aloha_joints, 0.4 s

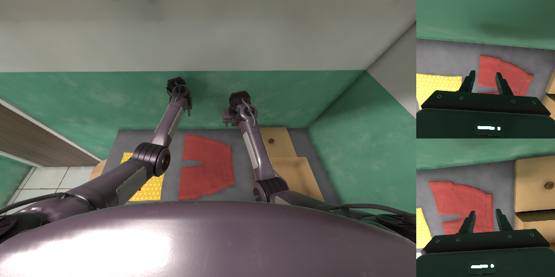R joints 23 -4 -10 82 -5 -98 16, 575 -125 258, 10 0 -99, 0 -100 0, 46. L joints 44 -10 -9 48 37 -87 -25, 664 138 258, 11 0 -99, 0 -100 0, 47. Torso joints 945. Base. Head 0 58. Camera 126 1 861, 53 0 -85, 0 -100 0
[0.774, -0.169, -0.154, 0.843, 0.654, -1.512, -0.428, 0.42, 0.395, -0.072, -0.176, 1.423, -0.092, -1.719, 0.278, 0.42, 0.945, 0.000, 0.000, 0.000, 0.000, 1.013]

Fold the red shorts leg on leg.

[0.777, -0.167, -0.164, 0.854, 0.679, -1.527, -0.447, 0.42, 0.400, -0.079, -0.155, 1.427, -0.160, -1.731, 0.329, 0.42, 0.922, 0.000, 0.000, 0.000, 0.001, 1.013]
